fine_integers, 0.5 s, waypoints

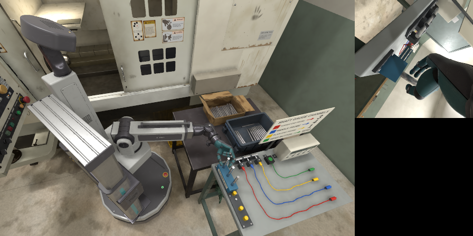R 264 -558 169, -88 -47 -4, 47 -88 2, 29, tips 15 25 122, 23 68 123, 6 69 123, -8 30 73, -18 31 65. Base. Camera -235 -573 1020, 53 38 -76, 62 -79 3
26373,-55847,16896,19901,4777,-19029,2856,1532,2520,12183,2348,6845,12291,568,6908,12311,-826,2998,7343,-1797,3141,6540,0,0,0

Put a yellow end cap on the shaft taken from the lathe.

29573,-54836,18197,20259,4973,-18794,2859,1527,2579,12174,2337,6813,12320,665,6950,12306,-874,3148,7778,-1792,3189,7022,-7,22,5
